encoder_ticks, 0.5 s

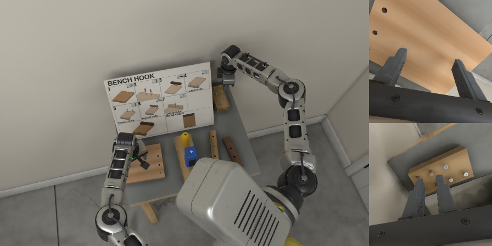R joints 92 54 -111 54 102 -76 -49, 517 -482 99, 0 0 -100, -73 69 0, 18. L joints 86 5 -105 55 96 -75 37, 540 28 64, 0 0 -100, 23 97 0, 70. Torso joints 470. Base. Camera 104 177 1253, 32 -31 -90, -70 -71 0
3098,2666,788,2666,3211,1186,1495,18,3023,2104,852,2675,3136,1197,2464,70,470,0,0,2048

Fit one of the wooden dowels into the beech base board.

3011,2621,807,2599,3221,1244,1475,18,3023,2104,852,2675,3136,1197,2464,70,470,0,0,2048
